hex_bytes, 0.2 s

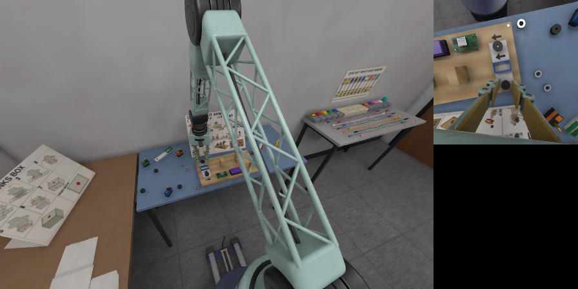R -98 773 720, 0 100 0, -100 0 1, 36. Base. Camera 826, 0 66 75, 100 0 0

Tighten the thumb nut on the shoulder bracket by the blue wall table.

8008008007FC7FB7B1FF4800800800
